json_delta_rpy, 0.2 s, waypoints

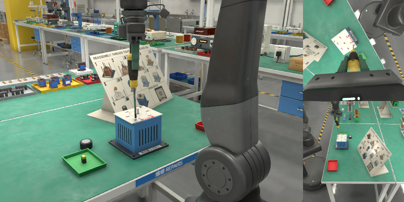R 355 -249 296, 0 0 -100, -44 90 0, 31. Base. Camera 86 553 469, 25 -91 -32, -96 -26 1

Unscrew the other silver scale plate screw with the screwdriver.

{"arm": {"position": {"x": -0.1, "y": 1.0, "z": -4.1}, "rotation": {"roll": 0.0, "pitch": 0.0, "yaw": 30.0}, "grip": 0.19}, "base": {"forward": -0.2, "left": 0.1, "turn_left": 0.0}}
